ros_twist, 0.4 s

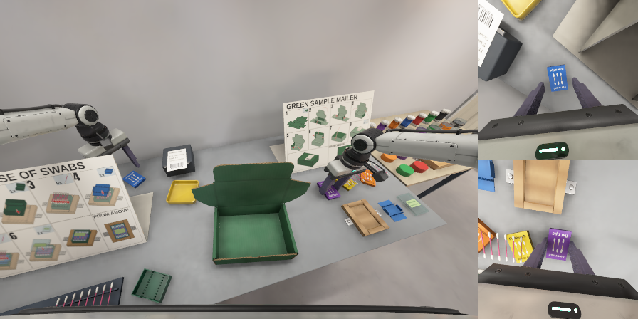R 491 -364 14, 0 0 -100, -26 96 0, 53. L 545 452 62, 0 0 -100, -87 50 0, 72. Base. Head 0 48. Camera 149 0 572, 67 0 -74, 0 -100 0

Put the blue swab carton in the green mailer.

right_twist: {linear: {x: -0.019, y: 0.012, z: 0.200}, angular: {x: 0.00, y: 0.01, z: -0.03}}
right_gripper: {position: 0.050}
left_twist: {linear: {x: 0.000, y: 0.003, z: -0.095}, angular: {x: 0.00, y: 0.00, z: 0.00}}
left_gripper: {position: 0.072}
cmd_vel: {linear: {x: 0.000, y: 0.000}, angular: {z: 0.000}}
head: {pan: 0.00, tilt: 0.00}
